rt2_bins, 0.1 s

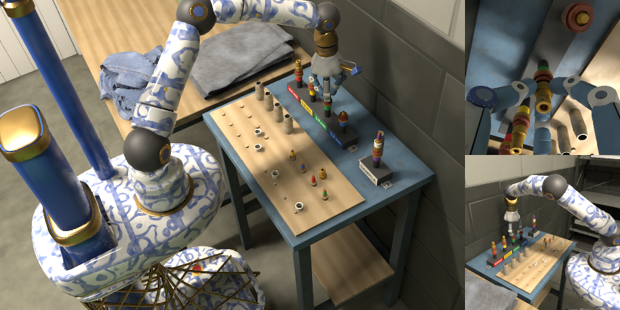R 597 53 109, 1 -1 -100, -100 9 -1, 16, tips 0 -15 147, 15 9 146, -14 8 147. Base. Camera 1 -877 1101, 19 65 -74, 89 -43 -14

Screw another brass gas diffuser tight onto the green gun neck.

0 128 128 127 127 130 172 221 128 127 128 129 128 127 128 128 128 128 128 128
